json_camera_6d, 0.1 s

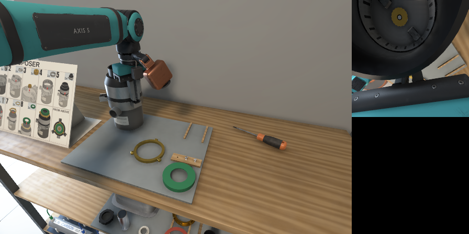R -145 -75 641, -1 83 55, 76 -36 55, 8. Base. Camera 461, 0 -83 -55
{"arm": {"position": [-0.145, -0.075, 0.641], "rotation": [-0.656, -0.421, 0.627, 0.755, -0.359, 0.549], "gripper": 0.008}, "base": [0.000, 0.000, 0.000]}

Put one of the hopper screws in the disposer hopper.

{"arm": {"position": [-0.145, -0.072, 0.644], "rotation": [-0.656, -0.421, 0.627, 0.755, -0.359, 0.549], "gripper": 0.000}, "base": [0.000, 0.000, 0.000]}
